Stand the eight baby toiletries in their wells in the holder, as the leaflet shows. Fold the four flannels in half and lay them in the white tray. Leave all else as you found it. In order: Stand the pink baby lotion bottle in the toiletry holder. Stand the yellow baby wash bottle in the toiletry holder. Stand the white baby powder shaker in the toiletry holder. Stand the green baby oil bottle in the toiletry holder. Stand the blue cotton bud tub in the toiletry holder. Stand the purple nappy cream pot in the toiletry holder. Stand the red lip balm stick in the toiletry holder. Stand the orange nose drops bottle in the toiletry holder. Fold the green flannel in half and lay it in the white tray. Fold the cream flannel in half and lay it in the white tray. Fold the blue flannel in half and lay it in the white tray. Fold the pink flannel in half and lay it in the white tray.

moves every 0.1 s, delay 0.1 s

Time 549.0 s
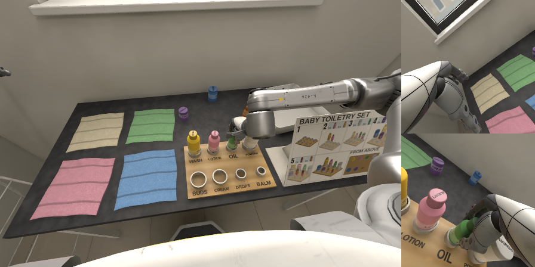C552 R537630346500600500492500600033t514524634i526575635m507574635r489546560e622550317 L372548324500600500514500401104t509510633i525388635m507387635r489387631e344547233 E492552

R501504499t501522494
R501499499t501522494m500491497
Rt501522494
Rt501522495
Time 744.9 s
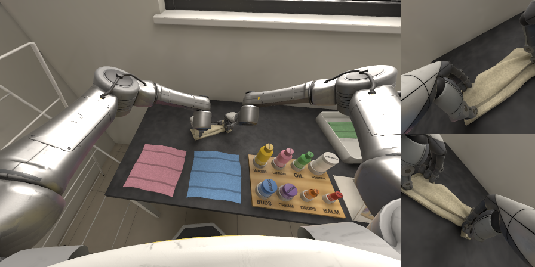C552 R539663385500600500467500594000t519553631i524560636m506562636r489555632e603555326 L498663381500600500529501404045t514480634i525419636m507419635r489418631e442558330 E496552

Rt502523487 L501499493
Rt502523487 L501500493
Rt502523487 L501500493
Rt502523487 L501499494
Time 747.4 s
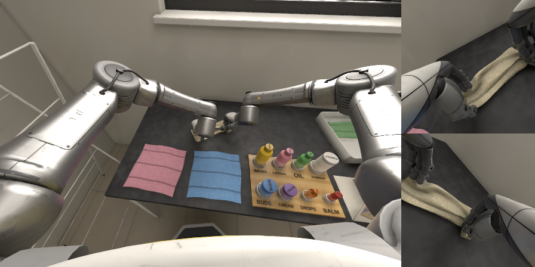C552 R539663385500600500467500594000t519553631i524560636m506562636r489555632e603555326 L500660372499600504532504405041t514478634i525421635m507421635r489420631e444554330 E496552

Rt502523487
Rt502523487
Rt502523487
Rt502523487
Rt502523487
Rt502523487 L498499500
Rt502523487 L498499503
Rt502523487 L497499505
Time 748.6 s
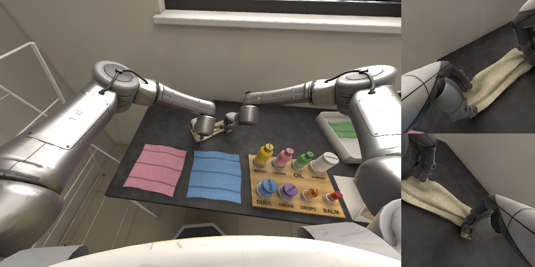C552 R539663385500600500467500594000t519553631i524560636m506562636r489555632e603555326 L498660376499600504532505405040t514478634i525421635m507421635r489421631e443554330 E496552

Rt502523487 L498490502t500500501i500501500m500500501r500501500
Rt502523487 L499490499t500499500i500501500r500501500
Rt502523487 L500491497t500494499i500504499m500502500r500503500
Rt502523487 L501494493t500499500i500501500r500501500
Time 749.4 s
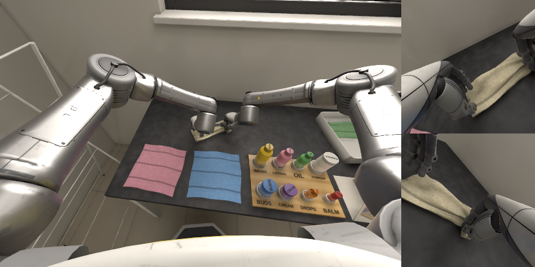C552 R539663385500600500467500594000t519553631i524560636m506562636r489555632e603555326 L500655373498600505531506405032t515473634i525425635m506424635r489424631e443550330 E496552

Rt502523487 L503502490
Rt502523487 L503503491
Rt502523487 L502502493
Rt502523487 L501502495
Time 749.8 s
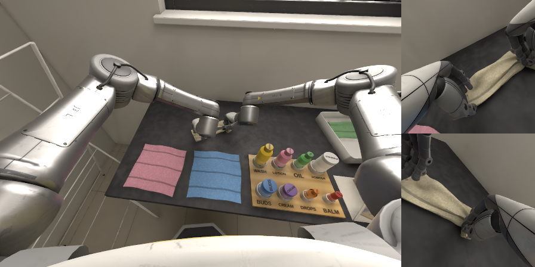C552 R539663385501600500467500594000t519553631i524560636m506562636r489555632e603555326 L501656369498600505532506405034t515474634i525425635m506424635r489424631e444551330 E496552

Rt502523487 L501501497
Rt502523487
Rt502523487
Rt502523487
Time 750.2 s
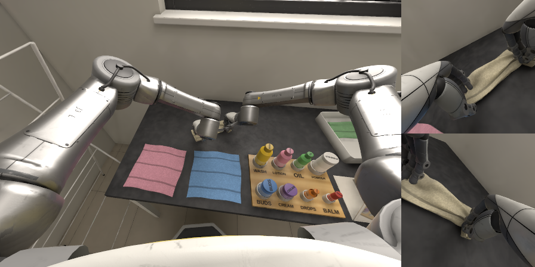C552 R539663385500600500467500594000t519553631i524560636m506562636r489555632e603555326 L502657369498600505532505405034t515474634i525425635m506424635r489424631e445552330 E496552

Rt502523487
Rt502523487
Rt502523487 L498500500
Rt502523487 L498501501t500501500i500498500m500499500r500499500
Rt502523487 L498502503
Rt502523487 L498504504t500502500m500498500r500498500
Rt502523487 L497505504m500499500
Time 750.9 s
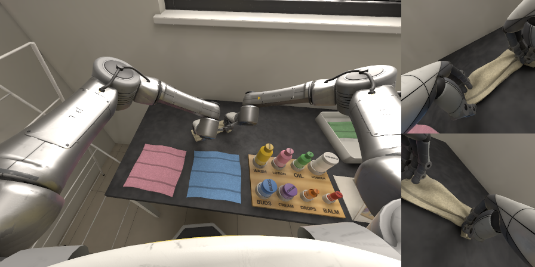C552 R539663385501600500467500594000t519553631i524560636m506562636r489555632e603555326 L501658371498600505532505405037t514475634i525423635m506422635r489422631e445553330 E496552

Rt502523487 L497505504501500500500t500502500i500498500m500499500r500498500
Rt502523487 L497505504m500499500r500499500
Rt502523487 L497506503
Rt502523487 L498507502
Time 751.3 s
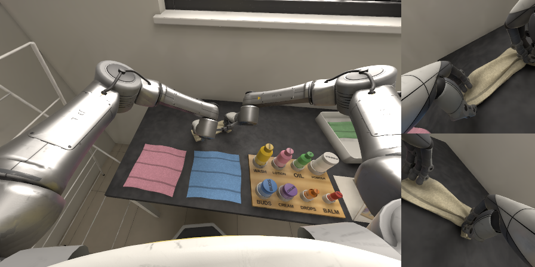C552 R539663385500600500467500594000t519553631i524560636m506562636r489555632e603555326 L500661372498600506532506405039t514477634i525421635m507421635r489421631e445555330 E496552

Rt502523487 L498507502
Rt502523487 L499506501
Rt502523487 L499504500
Rt502523487 L499503499
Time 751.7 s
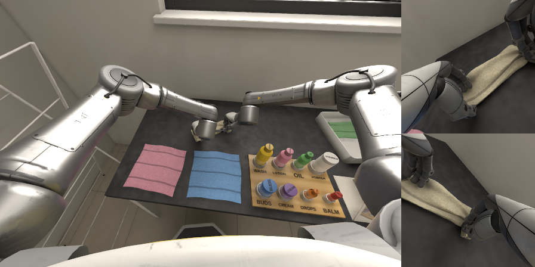C552 R539663385501600500467500594000t519553631i524560636m506562636r489555632e603555326 L500664373498600506532506405040t514477634i525421635m507421635r489421631e445557330 E496552

Rt502523487 L499502499i500500501
Rt502523487
Rt502523487
Rt502523487
Rt502523487
Rt502523487 Lt500498501i500503500m500503500r500502500
Rt502523487 L499500498t500495499i500505499m500502499r500505500
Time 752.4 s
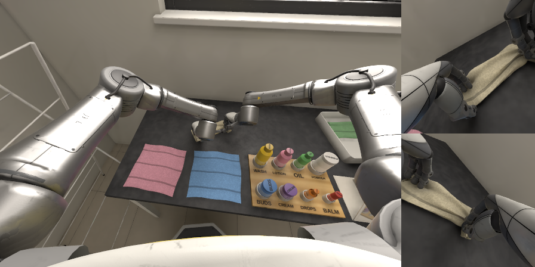C552 R539663385500600500467500594000t519553631i524560636m506562636r489555632e603555326 L500664374498600506532506405039t514477634i525422636m507422635r489421631e445558330 E496552

Rt502523487 Lt501487498i499509498m500504499r500507500
Rt502523487 Lt501483496i499510498m500505499r500506500
Rt502523487 Lt501487497r500504500
Rt502523487 L499499498t500489497i500507498m500505499r500504500
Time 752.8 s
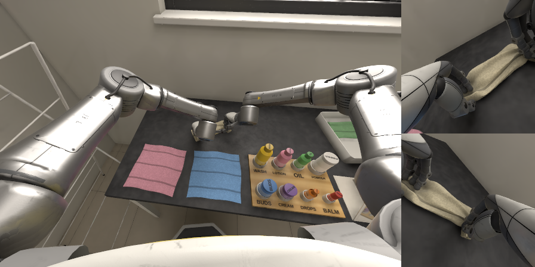C552 R539663385500600500467500594000t519553631i524560636m506562636r489555632e603555326 L500665373498600506532506405015t517461631i524432634m507427634r489429631e445558330 E496552

Rt502523487 Lt499493499i500506499m500505500r500504500
Rt502523487 L500499498t499495499
Rt502523487 L500499498t499496499i500504500m500504500r500503500
Rt502523487 Lt499494498i500505499m500504499r500504500
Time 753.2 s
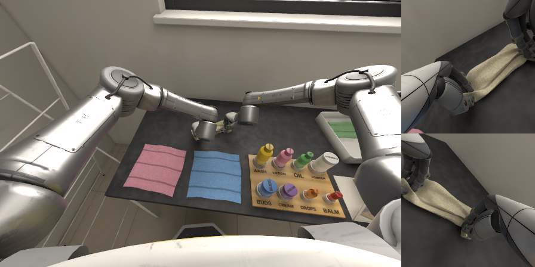C552 R539663385500600500467500594000t519553631i524560636m506562636r489555632e603555326 L500664373498600506532506405006t518456630i524437633m507432634r489433631e446558330 E496552

Rt502523487 L499499498t499494498i499506499m500504499r500504500
Rt502523487 Lt500490497i499507498m500505499r500503500
Rt502523487 L499499498t500491497r500502500
Rt502523487 Lt500489497i499508498m500505499r500502500
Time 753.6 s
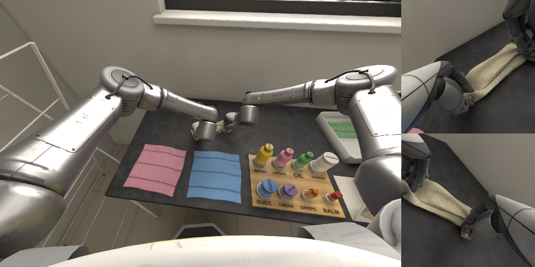C552 R539663385500600500467500594000t519553631i524560636m506562636r489555632e603555326 L500664372498600506532506405003t518455631i524438634m507435634r489437631e446558330 E496552

Rt502523487 L500499498t501485494i499511496m499506498r500502500
Rt502523487 Lt501483493i499513496m499507498r500502500
Rt502523487 Lt502478489i498516493m499509496r500502500
Rt502523487 L499500498t502477489i498517493m500509496r500502500
Rt502523487 Lt502476488m500509496
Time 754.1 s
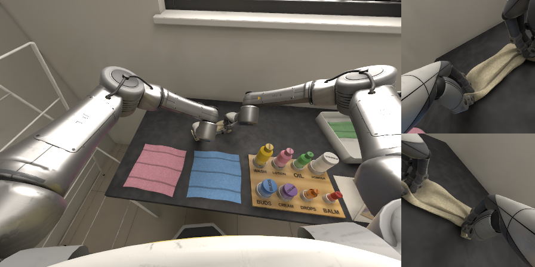C552 R539663385500600500467500594000t519553631i524560636m506562636r489555632e603555326 L500664372498600506532506405001t518455631i525439634m506436634r489440631e446558330 E496552

Rt502523487 Lt502476488i497517493
Rt502523487 L499499499t502475488m500510496r500501500
Rt502523487 Lt502475488i496518493
Rt502523487 Lt502475488r500502500
Rt502523487 Lt502475488i498519492m499510496
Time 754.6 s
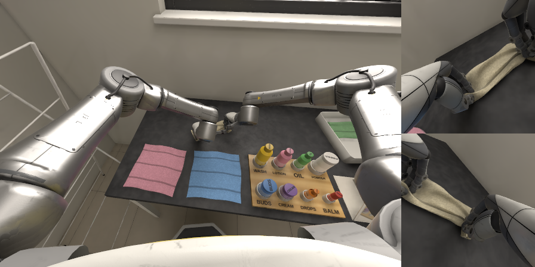C552 R539663385500600500467500594000t519553631i524560636m506562636r489555632e603555326 L500664372498600506532506405001t518455632i524438635m507437635r489442632e446558330 E496552

Rt502523487 Lt503474488i498519492
Rt502523487 Lt503474488m499511496r500501500
Rt502523487 Lt503474487i495519492
Rt502523487 Lt503474486i495520491r500502500
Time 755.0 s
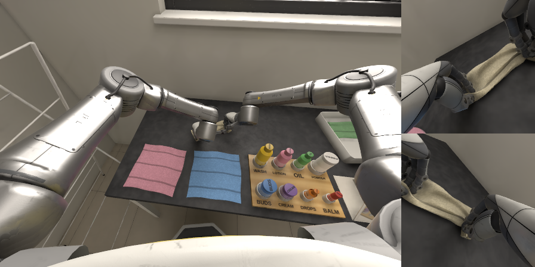C552 R539663385500600500467500594000t519553631i524560636m506562636r489555632e603555326 L500664372498600506532506405000t518454632i525438635m506437635r489443632e446558330 E496552

Rt502523487 Lt503473486m500511495
Rt502523487 Lt503473487
R499498499t502523487 L499498499t503473487m500511495
R499496499t502523487 L499496499t503473486i495521491
R499494500t502523487 L498493500499501500500t503473486
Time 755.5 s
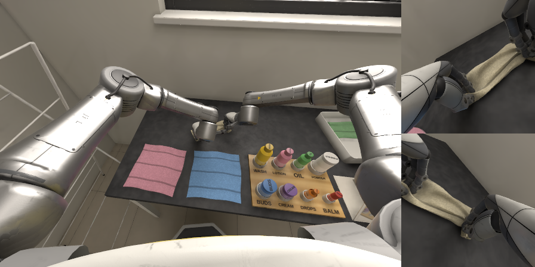C552 R539662385500600500467501594000t519553631i524560636m506562636r489555632e603554326 L500664372498600506532506405000t518454632i524438636m506438635r489444632e446557330 E496552

R499491500499500500500t502523487 L498490501498501499500t503473486
R498489501t502523487 L499487502498501499500t503473486
R498487502499500499500t502523487 L498486503t503473486
R498486502t502523487 L498486504499501499500t503473486
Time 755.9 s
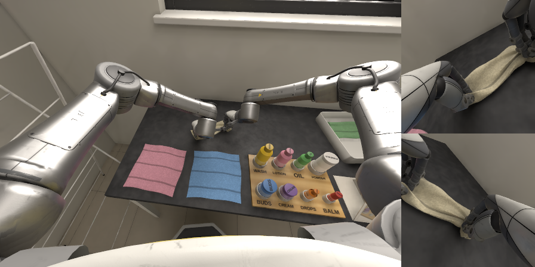C552 R539659385501600499467502594000t519553631i524560636m506562636r489555632e603550327 L500660373499600503530504405000t518454632i518438635m506439635r489444632e443554330 E496552

R498486502t502523487 L498486503499501499500t503473486
R498486503t502523487 L497486503499501500500t503473486
R498487503t502523487 L497486504t503473486
R498487504t502523487 L498487504t503473486
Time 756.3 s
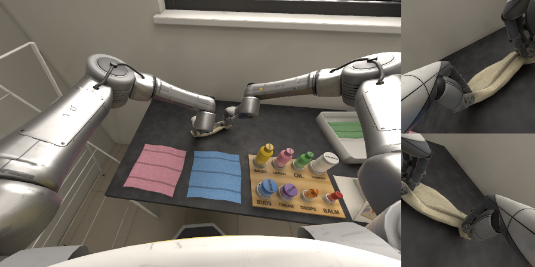C552 R539653387501600498467502594000t519553631i524560636m506562636r489555632e603546327 L499654375499600502529502404000t518454632i518438635m506439635r489444632e441549331 E496552

R497487504500499500500t502523487 L498487504t503473486
R497487503t502523487 L497486504500501500500t503473486
R497486503t502523487 L497486504t503473486
R497486503501500500500t502523487 L498486503t503473486
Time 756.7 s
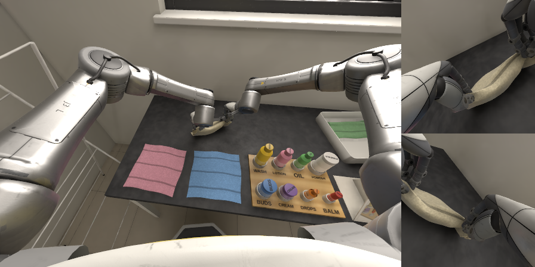C552 R538648389501600498466502594000t519553631i524560636m506562636r489555632e602543327 L498649377499600502528502404000t518454632i518438635m506439635r489444632e439545331 E496552

R498487502t502523487 L498486502499500499500t503473486
R499487501t502523487 L498486502t503473486
R499486501500499500500t502523487 L498486501t503473486
R499486500t502523487 L499486500500501500500t503473486
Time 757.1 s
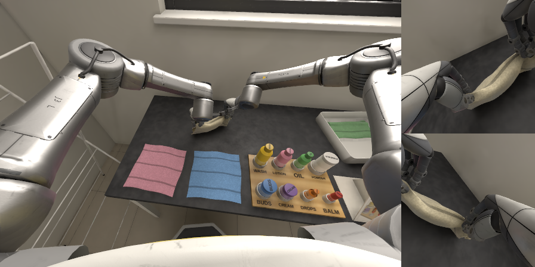C552 R537642391501600499466502594000t519553631i524560636m506562636r489555632e603539327 L498643379500600501528501404000t518454632i518438635m506439635r489444632e437541331 E496552

R499486499t502523487 L499486499t503473486
R499486498501500501500t502523487 L499485499t503473486
R499486499t502523487 L499485499t503473486
R499486499500499500500t502523487 L499485499499500500500t503473486
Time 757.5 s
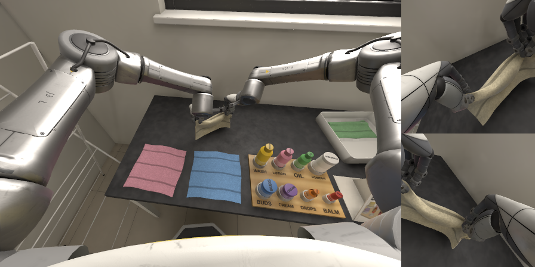C552 R537637391500600499465501594000t519553631i524560636m506562636r489555632e604536326 L498637379500600501527501404000t518454632i518438635m506439635r489444632e436537330 E496552

R498486499t502523487 L499486499t503473486
R498487499t502523487 L499487499t503473486
R499489498t502523487e499495500 L499489499500501500500t503473486
R499492498501499500500t502523487e497494501 L499491499t503473486
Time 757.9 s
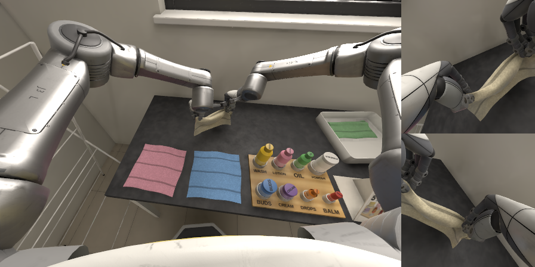C552 R537631392500600499465501593000t519553631i524560636m506562636r489555632e605532325 L498631379500600500526500404000t518454632i518438635m506439635r489444632e435534330 E496552

R499495499t502523487e498499501 L499494499t503473486
R499497499t502523487e497502502 L499497499t503473486
Rt502523487i497479490e497502502 L499498499t503473486
Rt502523487 Lt503473486
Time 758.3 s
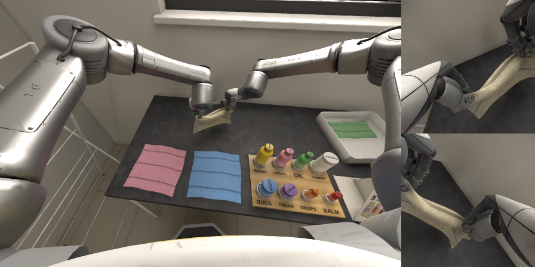C552 R537630392500600500464500593000t519553631i524560636m506562636r489555632e605531325 L498630379500600500526500403000t518454632i518438635m506439635r489444632e434532330 E496552

Rt502523487i495480491 Lt503473486
Rt502523487i492485493r500499500 Lt503473486
Rt502523487 Lt503473486
Rt502523487 Lt503473486
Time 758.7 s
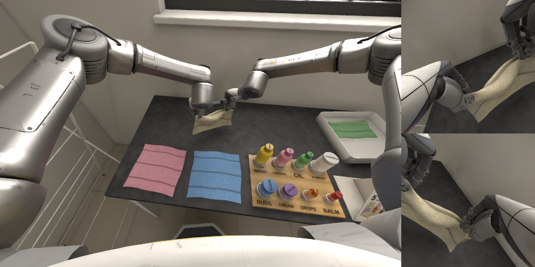C552 R537630392500600500464500593000t520555630i530555634m506562635r489554632e605531325 L498629379500600500526500403000t518454632i518438635m506439635r489444632e434532330 E496552

R497499498t502522488m499488495 Lt503473486
Rt502522488 Lt503473486
Rt502521488 Lt503473486
Rt501519489i491485493r500499500 Lt503473486
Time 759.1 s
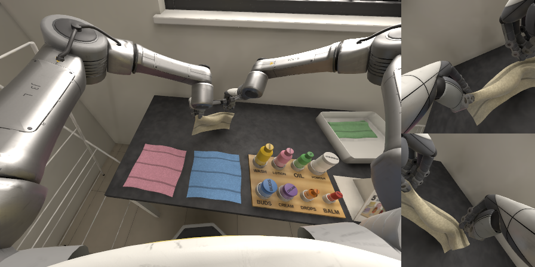C552 R537630392500600500464500593000t520559629i530555634m505551631r489554632e605531325 L498629379500600500526500403000t518454632i518438635m506439635r489444632e434532330 E496552

Rt501519489 Lt503473486
Rt501518489 Lt503473486
Rt501518489i491483493r500502500 Lt503473486
Rt501518489i491483492 Lt503473486
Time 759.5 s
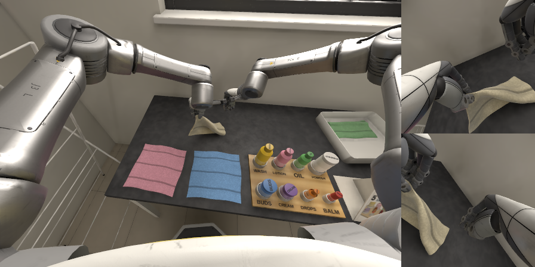C552 R537630392500600500464500593000t520560629i530557635m505550631r489553632e605531325 L498629379500600500526500403000t518454632i518438635m506439635r489444632e434532330 E496552

Rt501518489 Lt503473486
Rt503515490i493482492 Lt503473486
Rt502507494i495486495m501502501 Lt503473486
Rt500499499i494494499m501504503 Lt503473486
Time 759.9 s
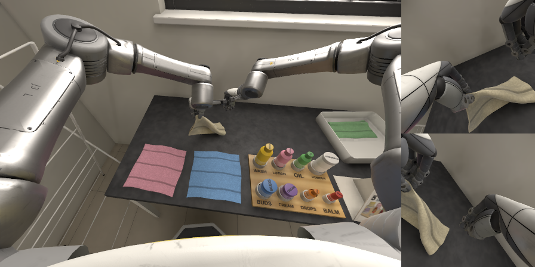C552 R537630392500600500464500593000t521561628i531555635m505550631r489555632e605531325 L498629379500600500526500403000t518454632i518438635m506439635r489444632e434532330 E496552

Rt498490503i495499501m501506504 Lt503473486
Rt498489503i498500500m500506503 Lt503473486
R500498498500501500500t498489502i498502500m500506502r500501500 L499498499t503473486
R501496497500502500500t498488502i499502500r500502500 L500496499500501500500t503473486
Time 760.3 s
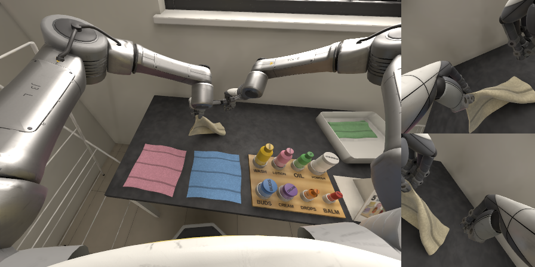C552 R537630392500600500464500593000t519554629i529557636m506555634r489555632e605531325 L498629379500600500526500403000t518454632i518438635m506439635r489444632e434532330 E496552

R503494496500504501500t497485502i500506502m500506501r500507500 L500493500500502500500t503473486
R505493496500506502500t498490502i500504501m500504501 L500490501500503500500t503473486
R507492495500507502500t499492501i499508501m500506500r500508500 L501488501500504500500t503473486
R508491494500507502500t499497501i499505500m500503500r500503500 L501486501500505500500t503473486
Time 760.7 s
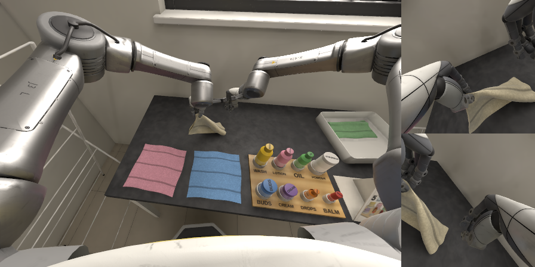C552 R539627391498600500471499596008t517538632i528563638m506562635r489562632e607529323 L499627380499600500522500403000t518454632i518438635m506439635r489444632e434530330 E496552

R508490494499508502500t499496501i499505499m500505500r500505500 L501486502500504499500t503473486
R508489494499509502500t500499501i499500498m500502500r500502500 L501486502500504499500t503473486
R508489494499508502500t499496501i499502499m500504500r500505500 L501487502500505500500t503473486
R508490494500508502500t500499500i499500499m500502500r500502500 L501486502500505500500t503473486
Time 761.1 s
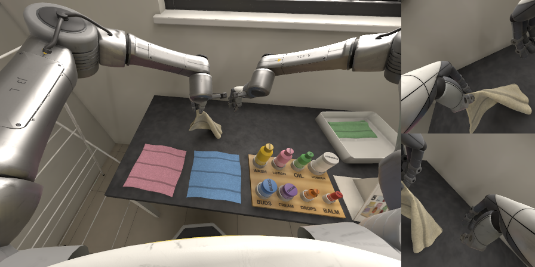C552 R543623388494600499484500599017t516533634i526568636m506567635r489567632e611527320 L500620381500600500515500401000t518454632i518438635m506439635r489444632e432527329 E496552

R508491494500508502500t499496500i499504499m500505500r500504500 L501486502500504500500t503473486
R507491494499508503500t500500501i499501499m500501500r500501500 L500486501500504499500t503473486
R505491494499506504500t499497501i499504500m500504500r500504500 L500487501500505499500t503473486
R503492494500505505500t500499500i500501500m500501500r500502500 L500487502500505500500t503473486
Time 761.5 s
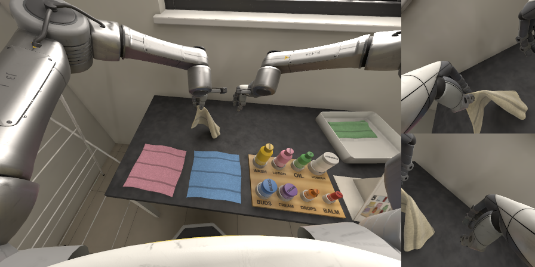C552 R547619387489599500495500600023t515531634i525570635m506570635r489571632e615526317 L500615382500600500508500400000t518454632i518438635m506439635r489444632e429524328 E496552

R502493494501505506500t499496500i500504500m500505500r500505500 L500487502500505500500t503473486
R502494494501505507500t500499500i500501500m501500500r500500499 L499487502500505500500t503473486
R502494493500504508500t499497500i500503500m500503500r500503500 L498488501500504500500t503473486
R501494493500504508500t500499500i500501500m500500501r500500499 L498488502500504499500t503473486
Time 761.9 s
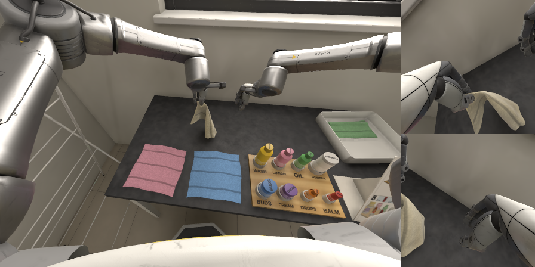C552 R547617385480598502502499600028t515528634i525573635m507573635r489573631e620526313 L500610384500600500501500400000t518454632i518438635m506439635r489444632e427521328 E496552

R501494493501504508500t499496500i500504500m500504500r500504500 L498489502500505499500t503473486
R501495493501504507500t500499500i500501500m500501500r500501500 L497489502500505500500t503473486
R501495493501504507500t499497500i500503500m500503500r500503500 L497489501500505500500t503473486
R500494493501504508500t500499500i500499500m499500500r500500501 L497488501500505500500t503473486
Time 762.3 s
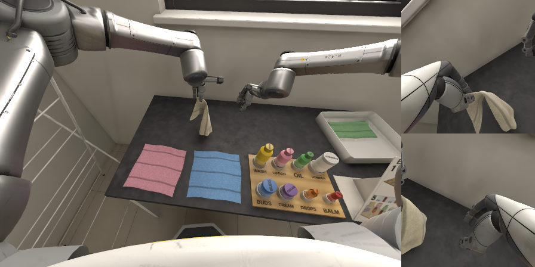C552 R548615382468595505509498600034t514525634i525576635m507576635r489576631e624527309 L500605385500600500493500400000t518454632i518438635m506439635r489444632e424519327 E496552

R501494494501504508500t499497500i500503500m500504500r500504500 L497488501500504500500t503473486
R501495493501504508500t500500499i499500500m500500499r500501500 L497489502500504500500t503473486
R501495493501504508500t500497500i500504500m500503500r500503500 L497489502500505499500t503473487
R500495493500503508500t500499500i500501500m500501500r499500500 L497489502501505499500t503473487
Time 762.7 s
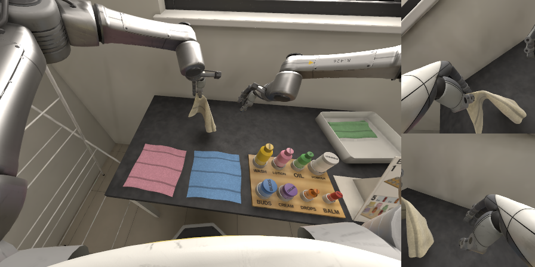C552 R548612380457590508515498599038t514524634i524578635m506578635r489579631e629529305 L499601386500600500486500401000t518454632i518438635m506439635r489444632e421518326 E496552

R501494494500504507500t499496500i500504500m500504500r500503500 L497489502501505500500t503473487
R500494493501504507500t500499500i500501500m500501500r500501500 L497488501500505500500t503473486m500510495r500501500
R500496493501503507500t499496500i500503500m500503500r500504500 L497489501500504500500t503473486i504523491
R500496495501503506500t500499500i500501500m500501500r500501500 L497491501500503500500t503473486
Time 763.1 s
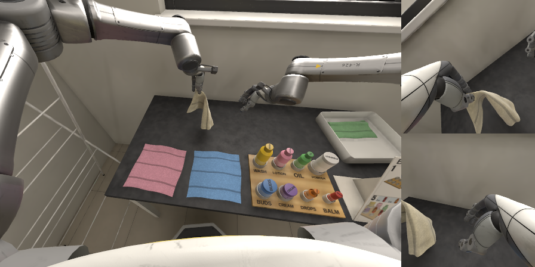C552 R548610378449585511520499598043t514521634i525581636m506581635r488581631e632530301 L498597388500600500480500402000t518453632i518438636m505439635r489445632e419517325 E496552

R500497496500503504500t499496500i500504500m500504500r500504500 L498494500500502499500t503473486
R500497497500502503500t499494500i500506500m500506500r500506500 L499496500500502499500t503473486
Rt499494500i500506500m500506500r500506500 L499497499t503473486
R499499498 Lt503473486
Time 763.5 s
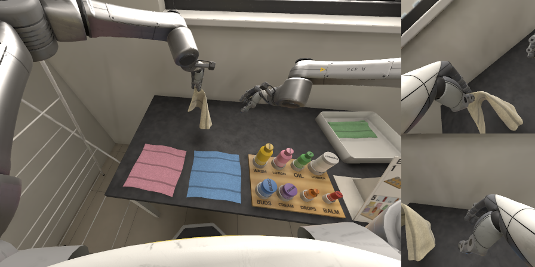C552 R549609377444582513524500597056t513515634i525587636m506587635r488588631e634531299 L498594388500600500477500403000t518453632i517438636m505439635r489445632e418517325 E496552

L499499498t503473486
Lt503473486
Lt503473486
Lt503473486
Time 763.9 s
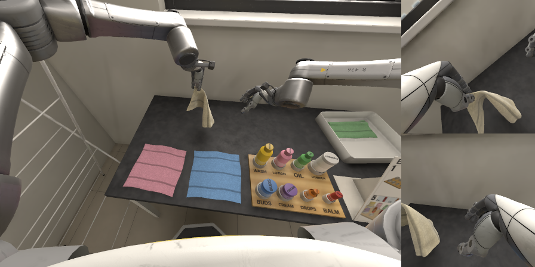C552 R548609377444582513523500597058t512513634i525588636m506588635r488589631e634531299 L498594388500600500477500403000t518453632i517438636m505439635r489445632e417517325 E496552

Lt503473486
Lt503473486
Lt503473486
Lt503473486
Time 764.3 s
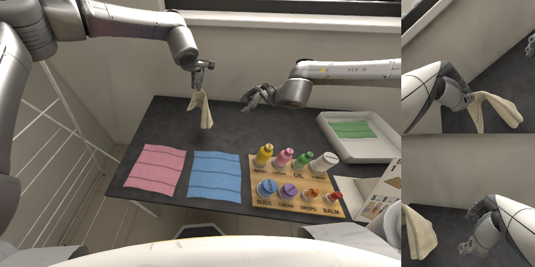C552 R548609377444582513523500597058t512513634i525588636m506588635r488589631e634531299 L498594388500600500477500403000t518453632i517438636m505439635r489445632e417517325 E496552

Lt503473486
Lt503473486
Lt503473486
Lt503473486
